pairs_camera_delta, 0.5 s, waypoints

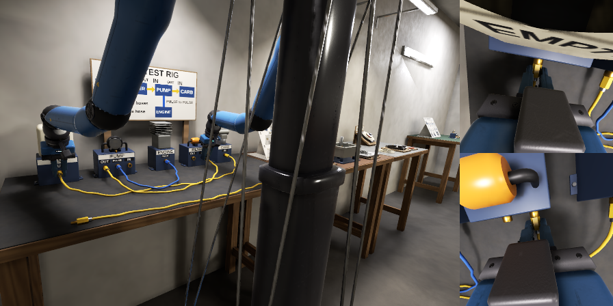R -125 20 1272, -26 85 46, 80 -8 60, 17. L -621 71 899, -27 84 46, 79 -8 60, 17. Base. Camera 1206, 6 -98 -21

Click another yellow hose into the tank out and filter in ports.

R: position x=+1 y=+0 z=-2 rotation rx=-0.1 ry=+0.0 rz=+0.0 grip=+13 | L: position x=+0 y=+0 z=-1 rotation rx=+0.0 ry=+0.0 rz=-0.1 grip=+15 | base forward=+0 left=+0 turn_left=+0.0
